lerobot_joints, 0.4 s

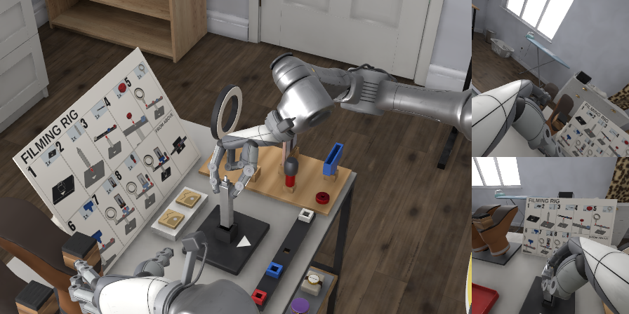R joints 59 39 -33 114 -132 86 -95, 604 -20 150, 8 55 -83, 99 -15 0, 15, tips 16 35 134, 25 66 135, 6 66 135, -11 46 60. L joints 23 84 5 104 -91 51 -97, 618 348 330, 45 -78 -43, -83 -54 12, 104, tips 9 10 133, 25 -112 135, 6 -113 135, -11 -113 131. Torso joints 526. Base. Camera 249 893 1072, 26 -71 -65, -94 -34 0
{"right_j1.pos": 59.0, "right_j2.pos": 39.3, "right_j3.pos": -32.5, "right_j4.pos": 113.6, "right_j5.pos": -132.0, "right_j6.pos": 85.9, "right_j7.pos": -95.5, "right_grip.pos": 14, "right_thumb_x.pos": 16.0, "right_thumb_y.pos": 34.8, "right_thumb_z.pos": 134.1, "right_index_x.pos": 25.5, "right_index_y.pos": 65.9, "right_index_z.pos": 135.4, "right_middle_x.pos": 6.4, "right_middle_y.pos": 65.7, "right_middle_z.pos": 135.4, "right_ring_x.pos": -10.8, "right_ring_y.pos": 46.4, "right_ring_z.pos": 59.9, "left_j1.pos": 22.8, "left_j2.pos": 84.0, "left_j3.pos": 4.9, "left_j4.pos": 103.5, "left_j5.pos": -90.5, "left_j6.pos": 51.1, "left_j7.pos": -96.7, "left_grip.pos": 100, "left_thumb_x.pos": 8.8, "left_thumb_y.pos": 9.9, "left_thumb_z.pos": 133.1, "left_index_x.pos": 24.9, "left_index_y.pos": -112.5, "left_index_z.pos": 134.8, "left_middle_x.pos": 6.5, "left_middle_y.pos": -112.6, "left_middle_z.pos": 135.3, "left_ring_x.pos": -11.4, "left_ring_y.pos": -113.2, "left_ring_z.pos": 131.3, "t1.pos": 525.8, "forward.pos": 0.0, "left.pos": 0.0, "turn_left.pos": 0.0}

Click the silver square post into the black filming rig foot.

{"right_j1.pos": 58.1, "right_j2.pos": 39.7, "right_j3.pos": -32.8, "right_j4.pos": 114.2, "right_j5.pos": -132.9, "right_j6.pos": 84.6, "right_j7.pos": -96.1, "right_grip.pos": 0, "right_thumb_x.pos": 16.0, "right_thumb_y.pos": 53.8, "right_thumb_z.pos": 128.1, "right_index_x.pos": 23.6, "right_index_y.pos": 57.1, "right_index_z.pos": 132.3, "right_middle_x.pos": 6.0, "right_middle_y.pos": 55.9, "right_middle_z.pos": 131.4, "right_ring_x.pos": -10.8, "right_ring_y.pos": 46.3, "right_ring_z.pos": 60.3, "left_j1.pos": 22.7, "left_j2.pos": 84.0, "left_j3.pos": 4.9, "left_j4.pos": 103.6, "left_j5.pos": -90.5, "left_j6.pos": 51.1, "left_j7.pos": -96.7, "left_grip.pos": 100, "left_thumb_x.pos": 8.8, "left_thumb_y.pos": 9.9, "left_thumb_z.pos": 133.1, "left_index_x.pos": 24.9, "left_index_y.pos": -112.5, "left_index_z.pos": 134.8, "left_middle_x.pos": 6.5, "left_middle_y.pos": -112.5, "left_middle_z.pos": 135.3, "left_ring_x.pos": -11.4, "left_ring_y.pos": -113.2, "left_ring_z.pos": 131.3, "t1.pos": 525.8, "forward.pos": -0.1, "left.pos": -0.1, "turn_left.pos": 0.0}
